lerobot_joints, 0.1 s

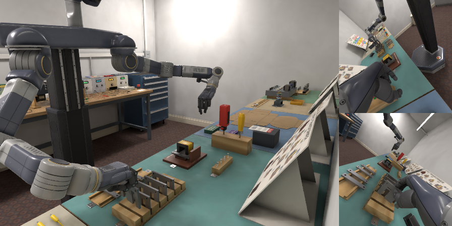R joints 52 46 -63 63 102 -88 -91, 483 -177 99, 0 42 -91, -1 91 42, 0, tips 21 60 115, 22 73 127, 4 71 125, -9 33 68, -20 34 62. L joints 83 79 -87 45 112 -108 -124, 335 547 162, 0 -4 -100, 1 100 -4, 15, tips 15 -26 125, 15 -67 125, 6 -44 74, -10 -40 66, -21 -39 60. Torso joints 630. Base. Camera 934 -542 479, -59 77 -25, 79 61 -2
{"right_j1.pos": 51.5, "right_j2.pos": 46.0, "right_j3.pos": -63.3, "right_j4.pos": 62.6, "right_j5.pos": 101.8, "right_j6.pos": -88.5, "right_j7.pos": -91.5, "right_grip.pos": 0, "right_thumb_x.pos": 20.5, "right_thumb_y.pos": 59.9, "right_thumb_z.pos": 114.5, "right_index_x.pos": 21.9, "right_index_y.pos": 73.3, "right_index_z.pos": 126.8, "right_middle_x.pos": 3.8, "right_middle_y.pos": 70.9, "right_middle_z.pos": 125.0, "right_ring_x.pos": -9.4, "right_ring_y.pos": 33.3, "right_ring_z.pos": 67.7, "right_little_x.pos": -19.7, "right_little_y.pos": 33.7, "right_little_z.pos": 62.0, "left_j1.pos": 82.7, "left_j2.pos": 78.9, "left_j3.pos": -86.9, "left_j4.pos": 45.4, "left_j5.pos": 111.9, "left_j6.pos": -108.0, "left_j7.pos": -123.8, "left_grip.pos": 15, "left_thumb_x.pos": 14.7, "left_thumb_y.pos": -25.7, "left_thumb_z.pos": 124.5, "left_index_x.pos": 15.0, "left_index_y.pos": -67.2, "left_index_z.pos": 125.4, "left_middle_x.pos": 6.4, "left_middle_y.pos": -43.6, "left_middle_z.pos": 74.3, "left_ring_x.pos": -9.6, "left_ring_y.pos": -40.2, "left_ring_z.pos": 66.0, "left_little_x.pos": -21.2, "left_little_y.pos": -38.9, "left_little_z.pos": 59.9, "t1.pos": 629.5, "forward.pos": 0.0, "left.pos": 0.0, "turn_left.pos": 0.0}

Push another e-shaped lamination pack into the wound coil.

{"right_j1.pos": 54.7, "right_j2.pos": 47.8, "right_j3.pos": -63.1, "right_j4.pos": 74.4, "right_j5.pos": 100.6, "right_j6.pos": -86.8, "right_j7.pos": -76.5, "right_grip.pos": 0, "right_thumb_x.pos": 20.8, "right_thumb_y.pos": 71.7, "right_thumb_z.pos": 106.0, "right_index_x.pos": 21.4, "right_index_y.pos": 64.3, "right_index_z.pos": 125.4, "right_middle_x.pos": 4.2, "right_middle_y.pos": 64.8, "right_middle_z.pos": 123.0, "right_ring_x.pos": -9.5, "right_ring_y.pos": 33.1, "right_ring_z.pos": 67.4, "right_little_x.pos": -19.0, "right_little_y.pos": 33.9, "right_little_z.pos": 62.1, "left_j1.pos": 82.7, "left_j2.pos": 79.0, "left_j3.pos": -86.9, "left_j4.pos": 45.5, "left_j5.pos": 112.0, "left_j6.pos": -108.0, "left_j7.pos": -123.7, "left_grip.pos": 16, "left_thumb_x.pos": 14.8, "left_thumb_y.pos": -25.6, "left_thumb_z.pos": 124.5, "left_index_x.pos": 15.2, "left_index_y.pos": -66.6, "left_index_z.pos": 125.1, "left_middle_x.pos": 6.3, "left_middle_y.pos": -43.5, "left_middle_z.pos": 74.1, "left_ring_x.pos": -9.6, "left_ring_y.pos": -40.3, "left_ring_z.pos": 65.9, "left_little_x.pos": -20.9, "left_little_y.pos": -38.9, "left_little_z.pos": 59.8, "t1.pos": 628.2, "forward.pos": 0.1, "left.pos": 0.0, "turn_left.pos": 0.0}
